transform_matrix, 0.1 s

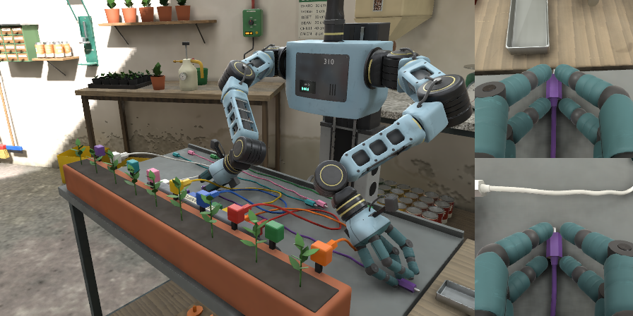R 505 -113 27, 2 -77 -64, -100 -2 0, 5, tips 19 -8 131, 19 13 131, -19 13 131, -19 -14 131. L 526 475 27, 3 77 -64, 100 -4 0, 2, tips 19 8 131, 19 -10 131, -19 -11 131, -19 13 131. Base. Camera 1146 689 478, -65 -68 -34, -72 70 -3
right matrix: 0.015 -1.000 0.016 0.505 -0.641 -0.022 -0.768 -0.113 0.768 0.001 -0.641 0.027; gripper: 0.005; thumb: 0.019 -0.008 0.131; index: 0.019 0.013 0.131; middle: -0.019 0.013 0.131; ring: -0.019 -0.014 0.131
left matrix: 0.030 0.999 0.030 0.526 0.638 -0.042 0.769 0.475 0.769 -0.004 -0.639 0.027; gripper: 0.002; thumb: 0.019 0.008 0.131; index: 0.019 -0.010 0.131; middle: -0.019 -0.011 0.131; ring: -0.019 0.013 0.131
base: 0.000 0.000 0.000

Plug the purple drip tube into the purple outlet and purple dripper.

right matrix: 0.016 -1.000 0.015 0.505 -0.641 -0.022 -0.767 -0.113 0.767 0.003 -0.641 0.027; gripper: 0.000; thumb: 0.019 -0.003 0.131; index: 0.019 0.009 0.131; middle: -0.019 0.009 0.131; ring: -0.019 -0.010 0.131
left matrix: 0.030 0.999 0.030 0.527 0.638 -0.042 0.769 0.475 0.769 -0.004 -0.639 0.027; gripper: 0.000; thumb: 0.019 0.003 0.131; index: 0.019 -0.005 0.131; middle: -0.019 -0.006 0.131; ring: -0.019 0.009 0.131
